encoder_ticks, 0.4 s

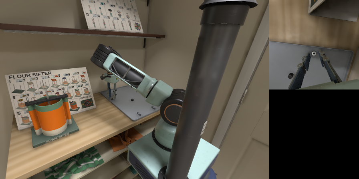R joints -27 67 -65 75 60 74 30, 627 -68 42, 0 0 -100, 93 37 0, 35. Torso joints 345. Base. Camera -167 374 499, 70 -59 -40, -63 -78 6
1743,2805,1306,2905,2729,2895,2384,35,345,0,0,2048

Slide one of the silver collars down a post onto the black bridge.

1745,2814,1317,2911,2736,2878,2379,35,345,0,0,2048
